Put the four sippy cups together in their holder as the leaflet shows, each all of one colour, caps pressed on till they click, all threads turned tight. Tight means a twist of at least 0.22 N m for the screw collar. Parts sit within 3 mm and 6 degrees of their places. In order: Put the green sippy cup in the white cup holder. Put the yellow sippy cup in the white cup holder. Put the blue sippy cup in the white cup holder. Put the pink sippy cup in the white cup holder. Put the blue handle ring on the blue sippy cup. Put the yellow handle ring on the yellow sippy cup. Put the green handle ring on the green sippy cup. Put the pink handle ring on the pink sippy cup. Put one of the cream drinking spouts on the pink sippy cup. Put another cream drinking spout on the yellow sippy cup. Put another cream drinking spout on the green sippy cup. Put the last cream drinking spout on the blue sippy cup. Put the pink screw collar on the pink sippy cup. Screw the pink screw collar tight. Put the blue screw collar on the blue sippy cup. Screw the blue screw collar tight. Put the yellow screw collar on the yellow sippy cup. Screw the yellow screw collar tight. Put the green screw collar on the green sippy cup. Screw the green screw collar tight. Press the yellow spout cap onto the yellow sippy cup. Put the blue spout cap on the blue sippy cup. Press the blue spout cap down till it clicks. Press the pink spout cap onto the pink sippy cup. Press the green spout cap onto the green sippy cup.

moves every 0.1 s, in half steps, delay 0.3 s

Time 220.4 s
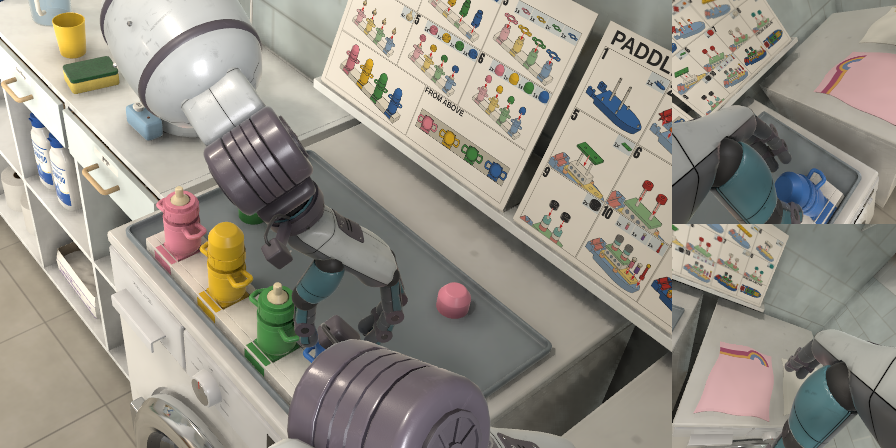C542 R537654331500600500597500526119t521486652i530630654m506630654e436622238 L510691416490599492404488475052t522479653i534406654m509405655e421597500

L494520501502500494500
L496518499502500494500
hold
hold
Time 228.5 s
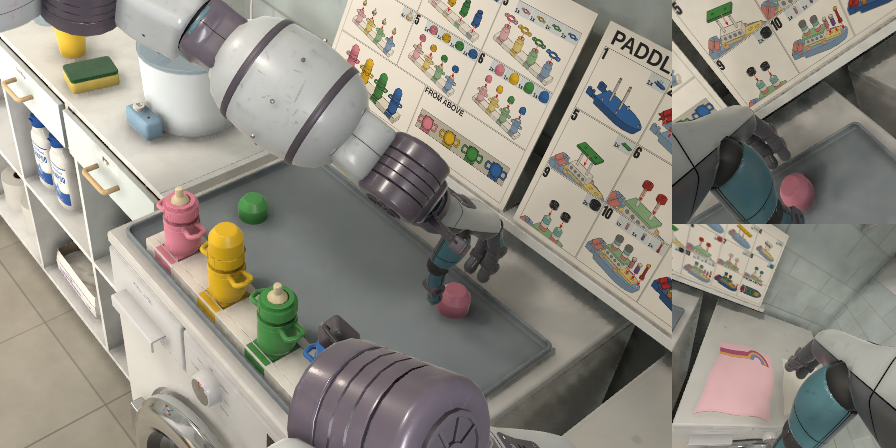C542 R537653331500600500597500526119t521486652i530630654m506630654e436622238 L553715463500600501423500436063t521484654i534400655m509400655e432618486

L501546498t500489500i500510500m500510500
L501524498t500489500i500511500m500510500
L501506503t500491500i500505500m500505500
L499504502t500500499i500501500m500501500
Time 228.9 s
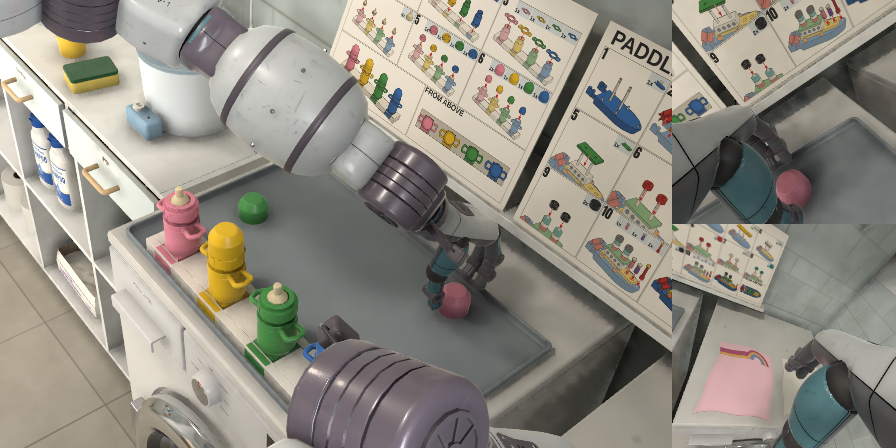C542 R537654331500600500597500525119t521486652i530630654m506630654e436622238 L553720463500600501423500436053t521479654i534405655m509406655e432621485

Lt501487497i499506499m500506498
L497500501t502475493i498512497m499513495
L485482505t503466489i498517495m499517493
L466466509i498517495
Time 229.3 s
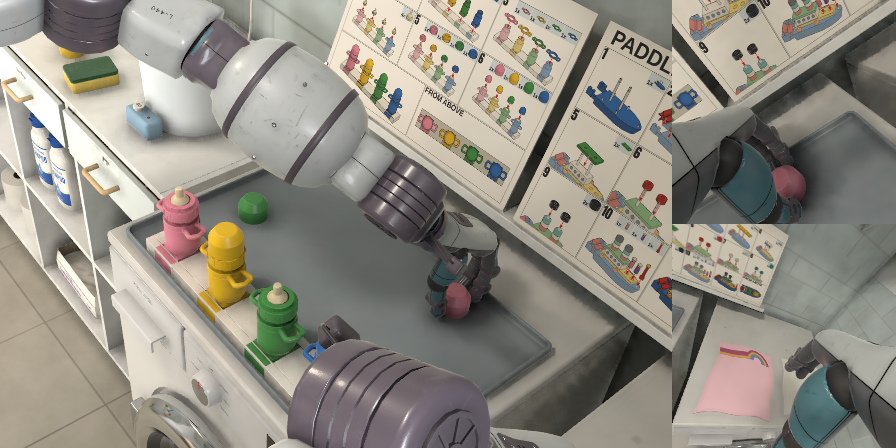C542 R537653330500600500597500525119t521486652i530630654m506630654e436622238 L553723463500600501423500436041t521473654i534412655m509412655e433623484

L436454513497502501500t503467489i498518495m500517494
L410458517495504504500t503467490
L396458523t503468490e437444585
L395460522497502505500t503470491i498516496m499516495
